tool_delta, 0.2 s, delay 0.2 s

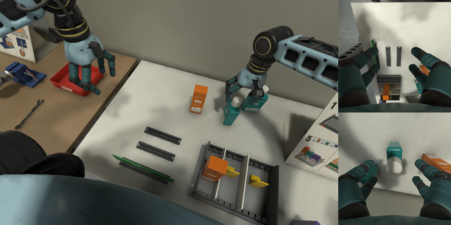R 263 464 371, 0 100 0, -99 0 12, 72, tips 19 -44 131, 19 44 131, -19 44 131, -19 -44 131. L -198 329 325, 0 100 0, 38 0 93, 57, tips 19 37 131, 19 -37 131, -19 -37 131, -19 37 131. Base. Head 22 57. Camera 1484, 0 84 54, 100 0 0

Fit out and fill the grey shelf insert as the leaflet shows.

R501499546500501501488t500507500i500494500m500494500r500506500 L500500500500500500499t500500500i500500500m500501500r500500500 B500500500
